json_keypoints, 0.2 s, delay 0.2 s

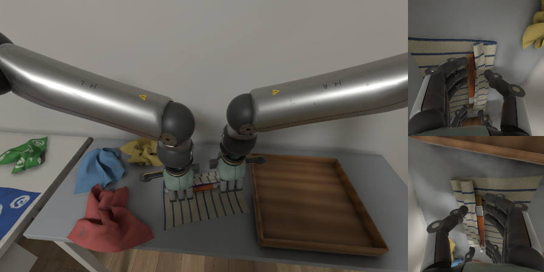R 528 -25 41, 25 6 -97, -93 -25 -26, 29, tips 0 -24 145, 23 23 147, 0 23 147, -23 23 146. L 490 111 42, 29 8 -95, 92 24 30, 29, tips 0 24 145, 23 -23 147, 0 -23 147, -23 -23 147. Base. Camera 139 7 551, 75 7 -65, 9 -100 0
{"right": {"points": [497.6, -32.7, 157.3, 551.2, -19.3, 47.9, 505.1, -31.5, 35.0], "thumb": [0.0, -24.1, 144.8], "index": [23.0, 23.3, 146.6], "middle": [0.0, 23.0, 146.6], "ring": [-23.0, 23.3, 146.4]}, "left": {"points": [455.5, 100.8, 156.2, 512.6, 116.8, 49.0, 467.1, 104.8, 34.3], "thumb": [0.0, 24.3, 145.0], "index": [23.0, -23.0, 147.0], "middle": [0.0, -22.8, 147.0], "ring": [-23.0, -22.9, 146.8]}, "base": [0.0, 0.0, 0.000]}

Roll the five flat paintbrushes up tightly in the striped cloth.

{"right": {"points": [498.3, -32.4, 144.7, 553.0, -18.0, 36.1, 507.3, -30.7, 22.6], "thumb": [0.0, -24.5, 144.9], "index": [23.0, 22.6, 146.2], "middle": [0.0, 23.0, 146.7], "ring": [-23.0, 22.6, 146.0]}, "left": {"points": [456.9, 101.4, 144.0, 514.8, 117.7, 37.3, 469.4, 105.5, 22.2], "thumb": [0.0, 24.7, 145.1], "index": [23.0, -22.9, 147.1], "middle": [0.0, -22.7, 147.0], "ring": [-23.0, -22.9, 147.0]}, "base": [-0.2, 0.1, 0.000]}
